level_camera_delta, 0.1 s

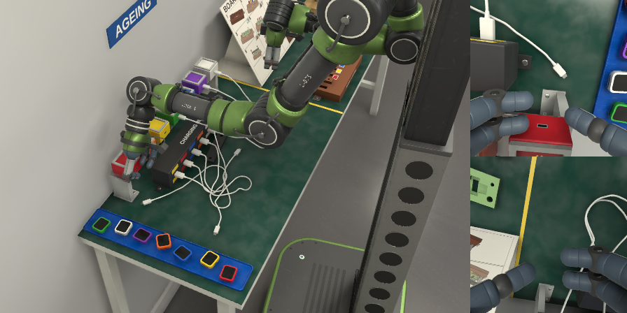R 108 1135 1490, -8 100 1, -12 0 -99, 22, tips 0 -20 130, 12 19 131, -12 19 131. L -252 1189 1085, 0 100 -1, -40 -1 -91, 29, tips 0 23 130, 12 -22 130, -12 -24 129. Base. Camera 1292, 0 72 69, 100 0 0

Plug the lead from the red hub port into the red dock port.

R500500500500500500499t500500500i500500500m500500500 L499499502500500500502t500500500i500500500m500497502 B500500500
